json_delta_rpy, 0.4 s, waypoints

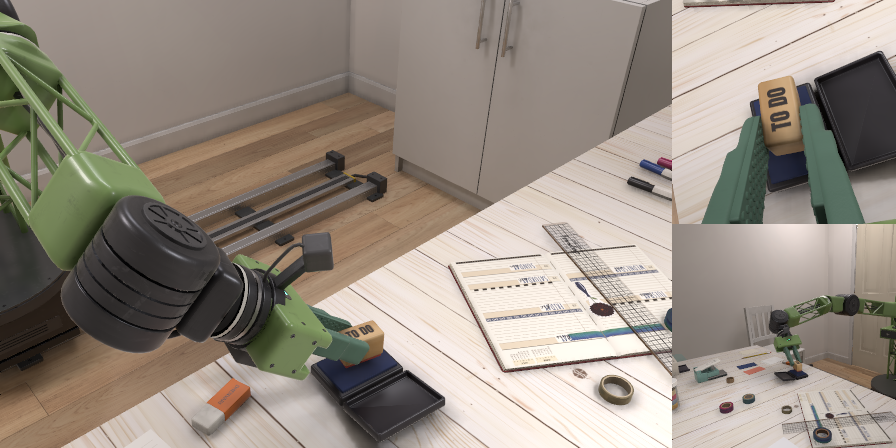R 1241 113 45, 18 75 -63, 97 -22 0, 23. Base. Camera 1589 -230 506, -62 56 -55, 67 75 1

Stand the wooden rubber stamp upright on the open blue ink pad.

{"arm": {"position": {"x": -0.8, "y": -0.9, "z": -6.2}, "rotation": {"roll": 0.7, "pitch": 0.0, "yaw": 0.0}, "grip": 0.13}, "base": {"forward": 0.1, "left": 0.2, "turn_left": 0.0}}
